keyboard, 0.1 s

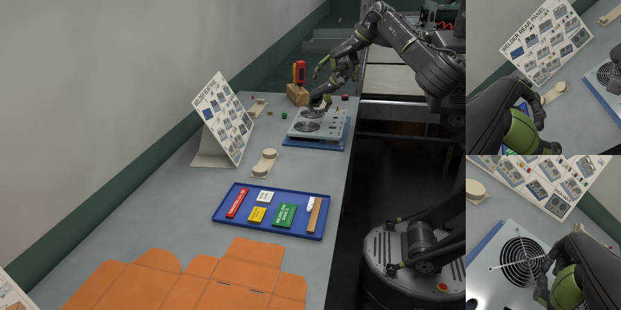R 317 579 1416, -3 100 1, -94 -3 35, 0, tips 18 35 107, 19 54 108, 6 44 70, -10 41 62, -21 39 56. L 338 361 1186, 1 100 0, 94 -1 -35, 61, tips 14 -6 125, 19 -31 88, 4 -132 119, -9 -33 68, -19 -34 62. Base. Camera 690, -3 47 88, 100 7 0

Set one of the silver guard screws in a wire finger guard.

R> a5 f5 s16
